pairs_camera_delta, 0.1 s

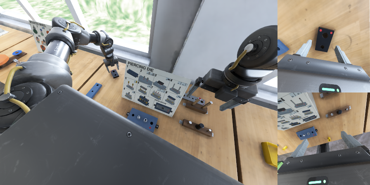R 252 29 348, 0 53 85, 88 41 -25, 110. L -233 -210 854, 0 53 85, 89 -38 24, 78. Base. Camera 674, 0 -53 -85

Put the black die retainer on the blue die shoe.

R: position x=+0 y=+0 z=+0 | L: position x=+0 y=+2 z=+3 | base forward=+0 left=+0 turn_left=+0.0
